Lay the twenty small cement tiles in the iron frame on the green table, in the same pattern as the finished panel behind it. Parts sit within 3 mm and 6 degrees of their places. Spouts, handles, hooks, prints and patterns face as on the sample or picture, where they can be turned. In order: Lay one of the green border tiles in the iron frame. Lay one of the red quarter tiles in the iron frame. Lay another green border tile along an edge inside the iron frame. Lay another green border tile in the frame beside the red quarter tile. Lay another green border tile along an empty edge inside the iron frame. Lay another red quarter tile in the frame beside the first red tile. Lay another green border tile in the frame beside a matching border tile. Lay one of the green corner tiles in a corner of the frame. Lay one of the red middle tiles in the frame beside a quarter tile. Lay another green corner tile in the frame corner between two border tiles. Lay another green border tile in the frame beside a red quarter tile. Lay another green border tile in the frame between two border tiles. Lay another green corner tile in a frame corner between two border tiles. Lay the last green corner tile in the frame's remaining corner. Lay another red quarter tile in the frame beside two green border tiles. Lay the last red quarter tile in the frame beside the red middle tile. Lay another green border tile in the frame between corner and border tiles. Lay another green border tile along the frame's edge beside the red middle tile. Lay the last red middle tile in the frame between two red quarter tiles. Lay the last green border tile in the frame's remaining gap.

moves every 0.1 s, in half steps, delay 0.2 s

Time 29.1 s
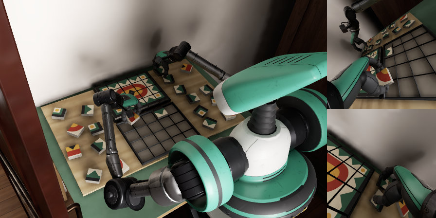C546 R512751548496600504445494584057t515511625i524583625m506583625r490540566l478539560e601717483 L482751473504600507439508421044t515484625i524424625m506424625r490458556l478458551e484737380

R499512539 L539504473499528498500
R499510518 L519504488499514498500
R498508505 L507502497
R501504502
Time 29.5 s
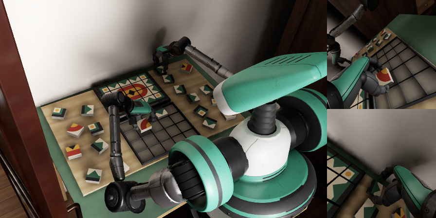C546 R512754562495600505445493583057t515511625i524583625m506583625r490540566l478539560e592708483 L495752464506600504416508446044t515484625i524424625m506424625r490458556l478458551e484738378

hold
hold
L500498500500502500500
hold
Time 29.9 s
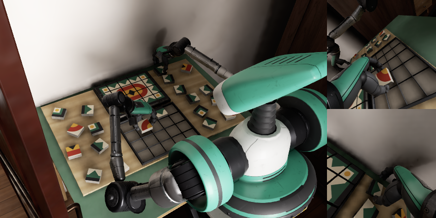C546 R512755562495600505445493583057t515511625i524583625m506583625r490540566l478539560e591708483 L496752464507600504416508446044t515484625i524424625m506424625r490458556l478458551e485739378

L500500500500500500500
hold
hold
R502500504 L503510501
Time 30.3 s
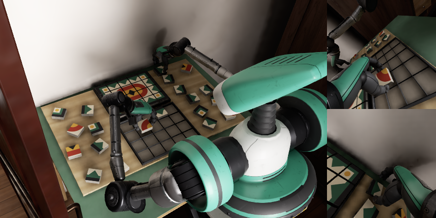C546 R512755562495600506445493583057t515511625i524583625m506583625r490540566l478539560e592708483 L496752464507600504416508447044t515484625i524424625m506424625r490458556l478458551e485738378

R504504505 L503522503
R504514505 L502528504
R504524505 L501526502
R502524504 L501520502
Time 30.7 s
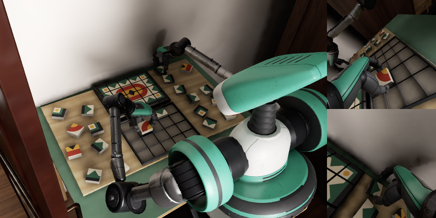C546 R512756563495600506445493583057t515511625i524583625m506583625r490540566l478539560e591707483 L496756465507600504416508447044t515484625i524424625m506424625r490458556l478458551e485739378

R500518500 L500512500
R500512500
R502510499
hold
